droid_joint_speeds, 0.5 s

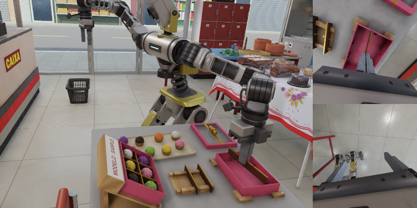R joints -8 122 25 107 -55 94 -153, 352 -354 241, 0 0 -100, 0 -100 0, 110. L joints 117 108 -103 73 -102 100 -132, 208 690 58, 0 0 -100, -99 13 0, 1. Torso joints 324. Camera 748 1056 455, -49 -78 -38, -86 51 6

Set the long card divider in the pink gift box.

[0.00, 0.00, 0.00, 0.00, 0.00, 0.00, 0.00, 0.00, -0.05, 0.01, 0.00, 0.01, 0.03, -0.04, -0.34, 1.00, 0.000]
